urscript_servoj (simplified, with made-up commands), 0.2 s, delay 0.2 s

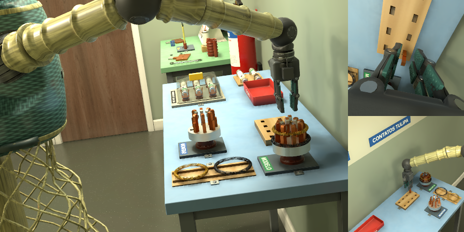R joints 112 38 46 74 -63 -68 -59, 899 -375 993, 0 1 -100, 99 -13 0, 28. Torso joints 704. Base. Camera 371 -1821 1493, 11 95 -31, 98 -16 -13
servoj([1.9621, 0.6694, 0.7954, 1.2883, -1.0923, -1.1843, -1.0372])
rq_move(191)
set_torso([0.704])
set_base([0.000, 0.000, 0.0000])

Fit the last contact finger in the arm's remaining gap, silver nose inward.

servoj([1.9443, 0.6661, 0.7867, 1.2855, -1.0953, -1.1596, -1.0365])
set_base([0.000, 0.000, 0.0001])
